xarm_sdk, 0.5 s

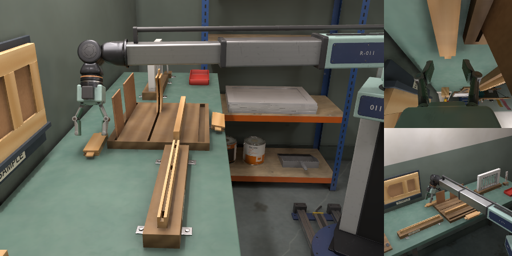R 718 -741 40, 34 23 -91, -55 83 0, 64. Base. Camera 1361 23 441, -78 -50 -38, -54 84 0
arm.set_servo_cartesian([718.4, -740.9, 40.1, 179.8, 24.1, -146.6])
arm.set_gripper_position(567)
base.move(0.0, 0.0, 0.0)

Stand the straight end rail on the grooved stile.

arm.set_servo_cartesian([719.9, -741.6, 0.7, 179.8, 24.1, -146.6])
